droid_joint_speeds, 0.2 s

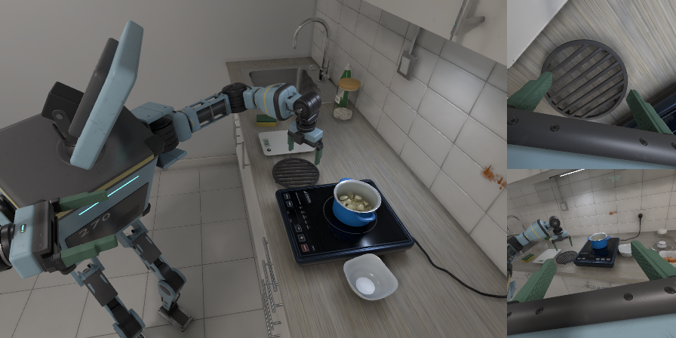R joints 90 43 -14 140 -95 62 24, 378 -102 369, 44 90 -7, 90 -44 4, 110. L joints 125 86 -86 94 -94 102 87, 419 591 92, 1 8 -100, 99 -16 0, 110. Torso joints 403. Camera 778 -220 753, -45 62 -64, 81 59 0

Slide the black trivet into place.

[-0.02, 0.00, 0.00, 0.01, 0.00, -0.01, 0.00, 0.00, 0.01, 0.00, -0.02, 0.00, 0.00, 0.00, 0.00, 0.00, 0.002]
